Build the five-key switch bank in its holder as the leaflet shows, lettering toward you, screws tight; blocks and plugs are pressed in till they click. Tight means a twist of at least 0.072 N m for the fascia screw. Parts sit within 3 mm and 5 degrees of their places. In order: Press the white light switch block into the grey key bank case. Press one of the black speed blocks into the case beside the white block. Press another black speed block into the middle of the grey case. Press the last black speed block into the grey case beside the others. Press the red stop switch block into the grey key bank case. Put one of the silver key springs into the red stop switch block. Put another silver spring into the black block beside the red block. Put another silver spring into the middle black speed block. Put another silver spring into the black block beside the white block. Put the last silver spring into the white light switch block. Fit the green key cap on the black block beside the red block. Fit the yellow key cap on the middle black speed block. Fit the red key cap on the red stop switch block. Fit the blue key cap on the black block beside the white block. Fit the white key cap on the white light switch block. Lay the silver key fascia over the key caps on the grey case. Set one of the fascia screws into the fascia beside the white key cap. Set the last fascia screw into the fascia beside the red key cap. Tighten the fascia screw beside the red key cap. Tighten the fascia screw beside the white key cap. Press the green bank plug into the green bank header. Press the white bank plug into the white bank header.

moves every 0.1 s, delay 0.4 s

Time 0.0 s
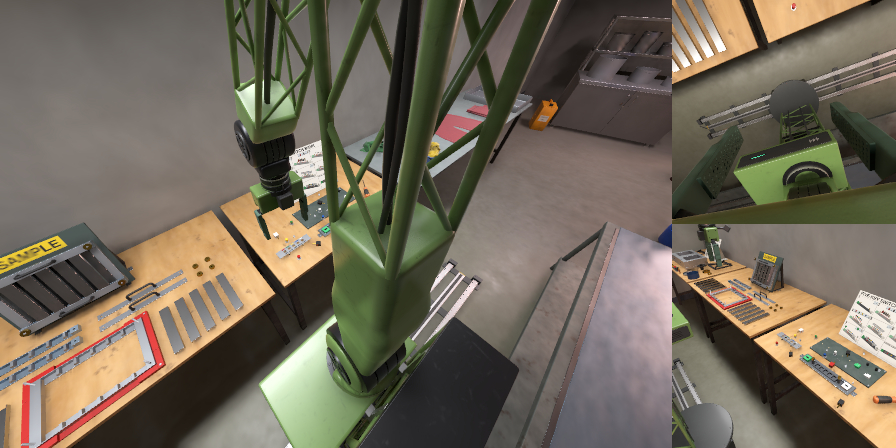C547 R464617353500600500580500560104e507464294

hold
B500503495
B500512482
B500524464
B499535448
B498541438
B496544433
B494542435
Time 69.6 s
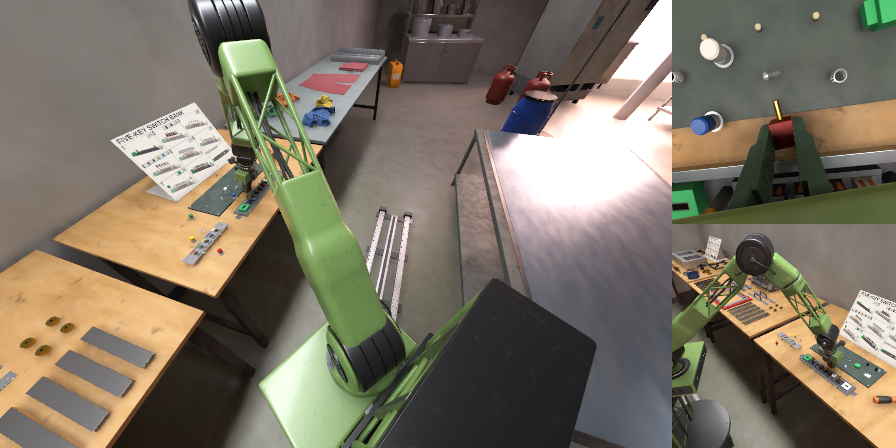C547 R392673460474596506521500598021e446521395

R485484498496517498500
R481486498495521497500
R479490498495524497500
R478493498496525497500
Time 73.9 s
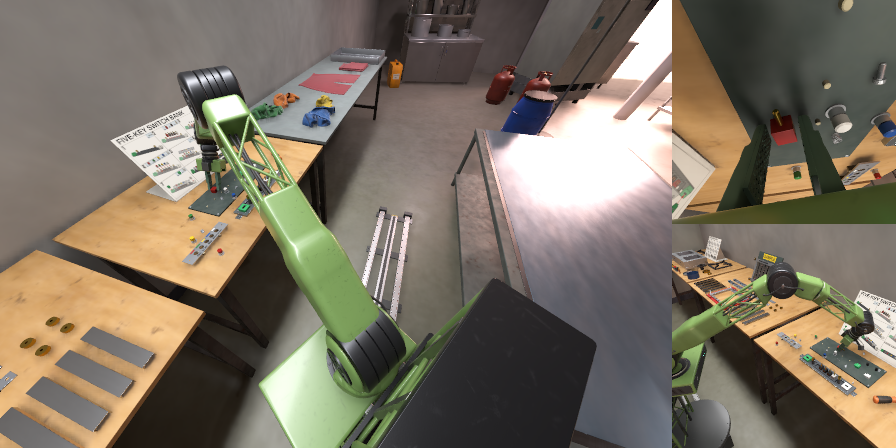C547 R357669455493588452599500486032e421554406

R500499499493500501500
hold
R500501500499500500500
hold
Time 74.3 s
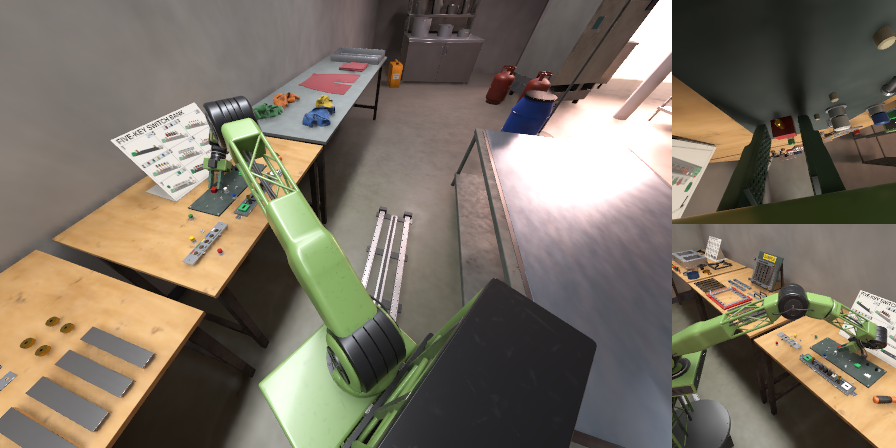C547 R357668454489564424599500486032e422574418

R500500500500500500480
hold
hold
hold
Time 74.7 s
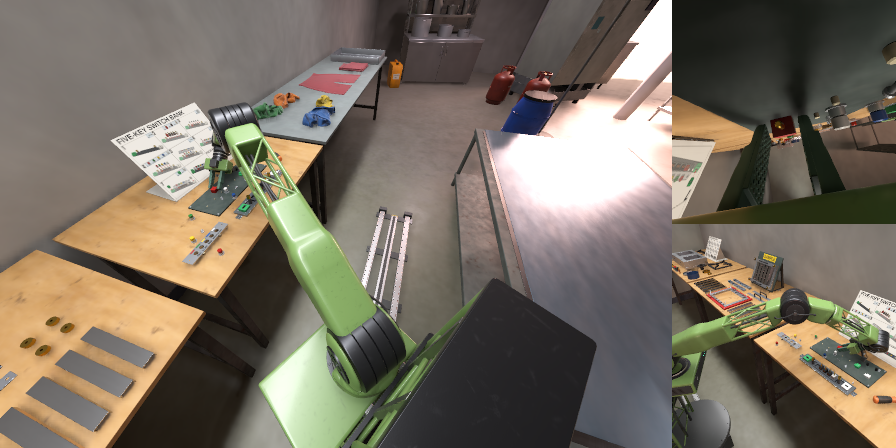C547 R357668454489559420599500486032e422578420

hold
hold
hold
hold
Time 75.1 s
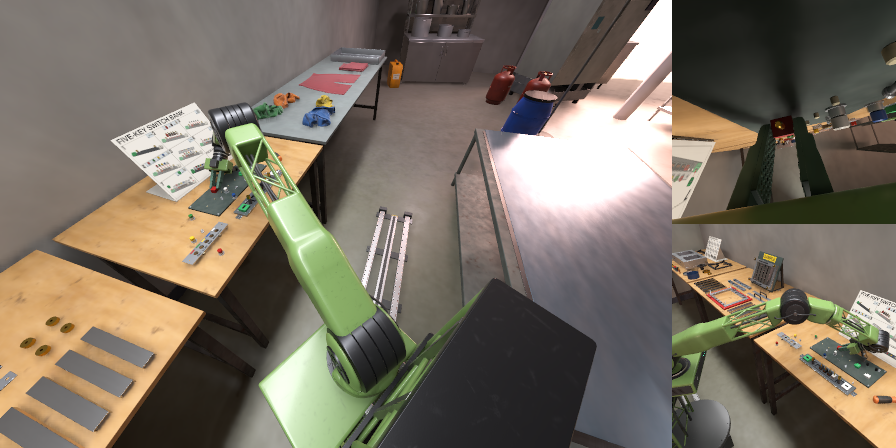C547 R357668454489559420599500486022e422578420

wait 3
R502497499501500498500
R505493499503500495500
R511487498509501488500
R519484497515502481500
R526482494521503475500
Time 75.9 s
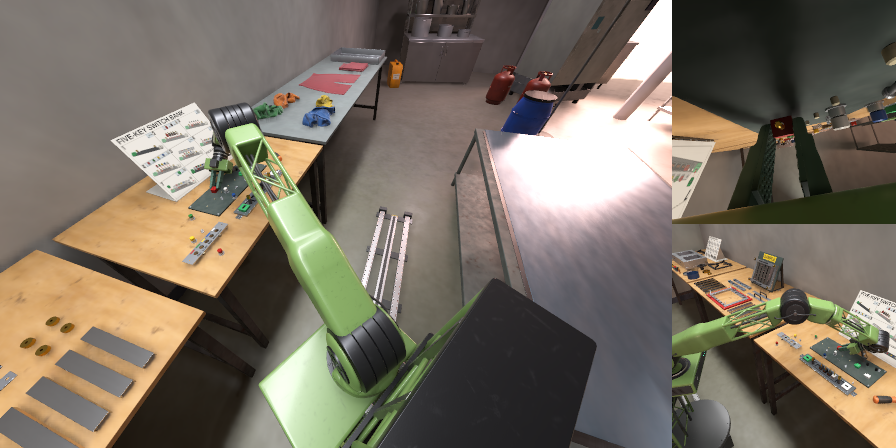C547 R357668454489559420599500486021e422578420

R531485494525503471500
R534490494529502472500
R536494495532500475500
R539498495535497479500
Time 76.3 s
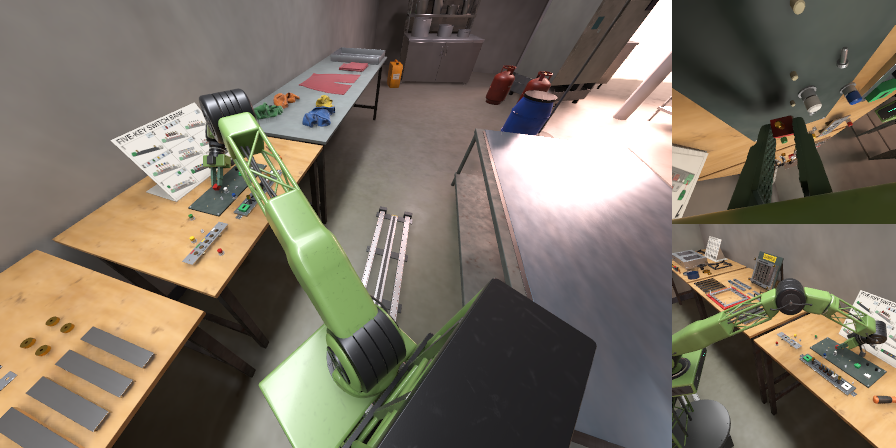C547 R363662453501571430597482482021e422567415

R539501494537494484500
R538503494534492491500
R536503495530490497500
R533504495526488501500
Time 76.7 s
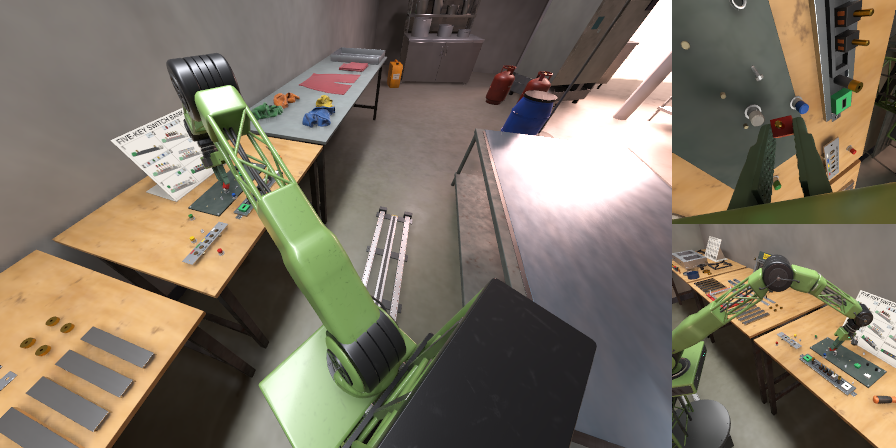C547 R378659451530588464584458466021e421545400

R528505493520487505500
R526506494516487507500
R523506495512489507500
R516506495507491506500
